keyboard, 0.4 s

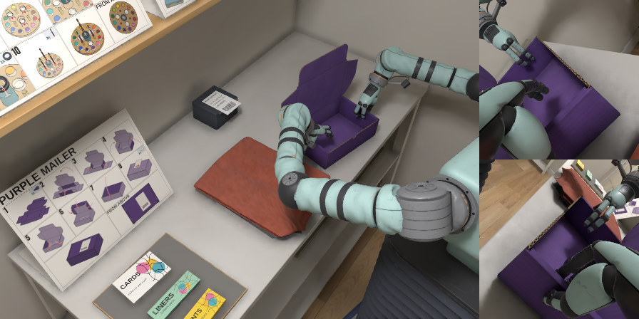R 420 1085 1242, 1 100 0, -76 1 -64, 3, tips 12 31 104, 18 46 105, 1 47 104. L 236 1086 1088, 0 100 0, -77 0 -64, 81, tips 13 29 92, 18 -108 91, 3 -109 92. Base. Camera 1140, 0 72 69, 100 0 0

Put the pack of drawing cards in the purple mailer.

R> x3 L> a2 r27 s1
